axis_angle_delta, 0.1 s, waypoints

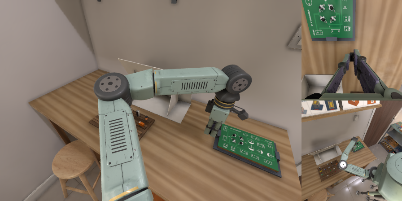R 602 -248 95, 1 0 -100, -87 50 0, 10. Base. Camera 242 1 539, 78 1 -62, 1 -100 0

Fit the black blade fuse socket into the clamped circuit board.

position: -1.3 -2.8 0.0; rotation: 0.30 0.05 -0.95 0.3; gripper: 0.0
base: 0.0 0.0 0.0
